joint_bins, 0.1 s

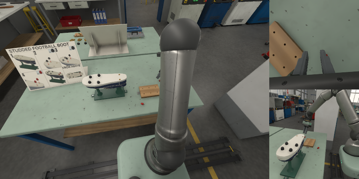R joints 0 29 -29 106 40 56 -104, 525 -130 79, 14 29 -95, 80 -60 -7, 26. Torso joints 447. Camera 7 138 631, 60 -10 -79, -16 -99 0

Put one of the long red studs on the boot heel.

130 134 127 123 129 132 111 59 128
